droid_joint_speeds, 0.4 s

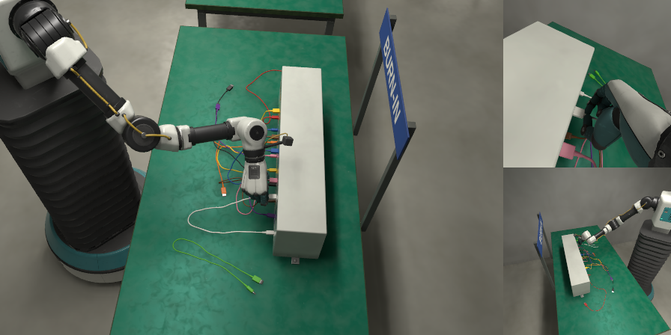R joints 13 43 61 3 -90 127, 317 -695 108, 17 -20 -97, -75 -67 1, 0, tips 15 38 107, 19 51 108, 7 45 63, -10 43 56, -22 42 51. Torso joints 439. Base. Camera -228 -1219 1344, 39 43 -82, 77 -64 3

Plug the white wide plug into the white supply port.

[-0.12, 0.03, 0.15, 0.06, -0.05, 0.06, 1.00, 0.000, 0.000, 0.000, 0.000, 0.000, 0.000, 0.000, 0.000, 0.000, 0.000, 0.000, 0.000, 0.000, 0.000, 0.000, 0.000, 0.001, -0.001, 0.002]
